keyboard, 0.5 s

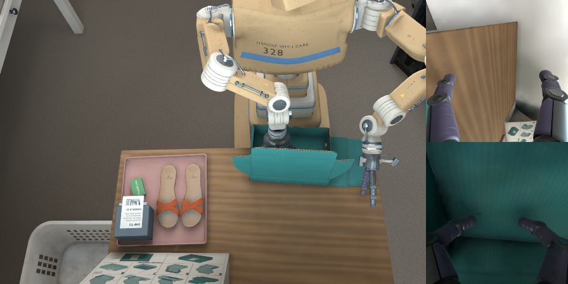R 77 1390 569, -1 97 -26, 100 0 -3, 62, tips 0 -39 138, 0 39 139. L 360 1324 393, -10 50 -86, -6 -86 -50, 126, tips 0 75 146, 0 -74 147. Base. Camera 2155, -10 90 42, 99 11 0

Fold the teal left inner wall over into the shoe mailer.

R> r1 x4 index 0 -2 -1 L> d2 f18 w13 i3 q1
